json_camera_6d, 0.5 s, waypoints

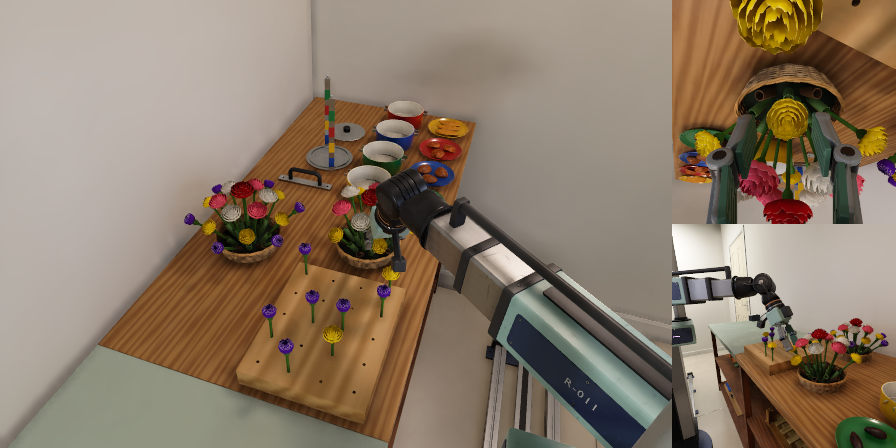R 97 36 1052, -7 38 92, -99 11 -12, 46. Camera 773, 1 -77 -64
{"arm": {"position": [0.097, 0.036, 1.052], "rotation": [0.145, 0.917, -0.371, -0.987, 0.107, -0.121], "gripper": 0.046}}

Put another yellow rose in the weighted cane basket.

{"arm": {"position": [0.032, 0.106, 0.903], "rotation": [-0.176, 0.692, -0.700, -0.983, -0.162, 0.087], "gripper": 0.046}}
